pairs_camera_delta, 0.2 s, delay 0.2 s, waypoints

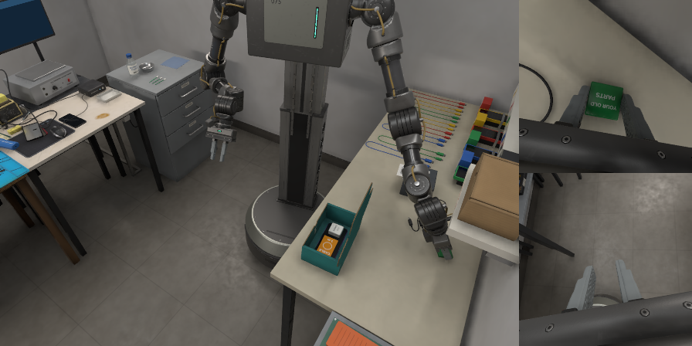R -167 -61 1350, -18 97 16, -94 -22 27, 30. L 628 258 1147, 52 68 52, -15 67 -73, 45. Base. Camera 997, -2 -74 -68

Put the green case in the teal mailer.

R: position x=+0 y=+0 z=+0 | L: position x=-20 y=-21 z=-6 rotation rx=+0.1 ry=-0.2 rz=+0.3 grip=-3 | base forward=+0 left=+0 turn_left=+0.0
